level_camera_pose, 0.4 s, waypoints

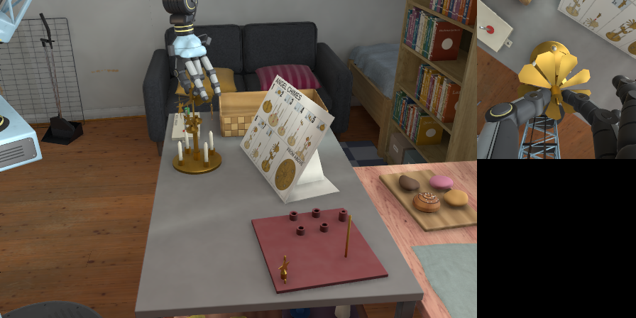R -166 520 1451, 6 100 -6, 67 -8 -73, 14, tips 0 -20 175, 30 95 176, 0 17 178, -30 106 172. Camera 798, -1 48 88, 100 2 0
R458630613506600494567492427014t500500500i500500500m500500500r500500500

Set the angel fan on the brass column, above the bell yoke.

R458630613506600494566492426017t500499500i500501500m500502500r500498502
